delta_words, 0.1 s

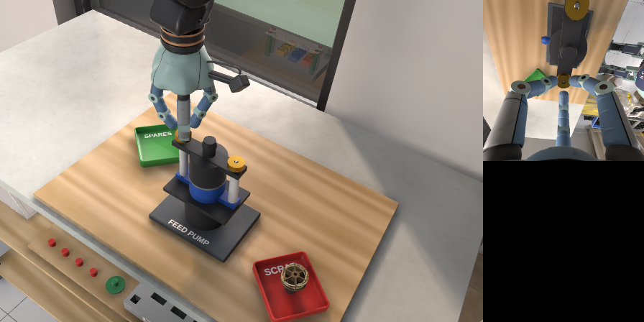R -52 472 543, 0 100 1, -81 1 -59, 22, tips 0 -19 146, 17 9 146, -16 10 147. Camera 689, 6 71 70, 100 -9 0

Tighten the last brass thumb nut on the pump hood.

R down 7 cw 1 close 7t500503500i497498499m503498499
